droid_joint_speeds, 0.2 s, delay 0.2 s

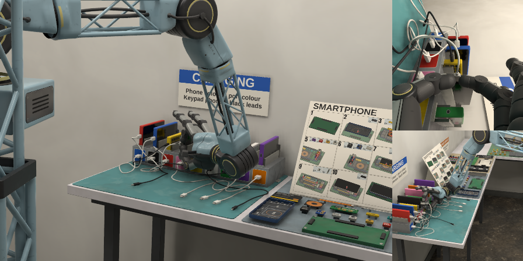R joints 47 80 4 76 -93 -85 29, 780 -316 101, 72 70 -3, 8 -4 100, 4, tips 0 -16 159, 30 95 176, 0 12 162, -30 95 176. Torso joints 645. Camera -938 -542 495, 97 10 -20, 12 -99 5

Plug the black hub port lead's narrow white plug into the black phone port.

[-0.01, 0.02, 0.00, -0.03, 0.00, 0.00, 0.02, 1.00, 0.000, 0.000, 0.000, 0.000, 0.000, 0.000, 0.000, 0.000, 0.000, 0.000, 0.000, 0.000, 0.000]
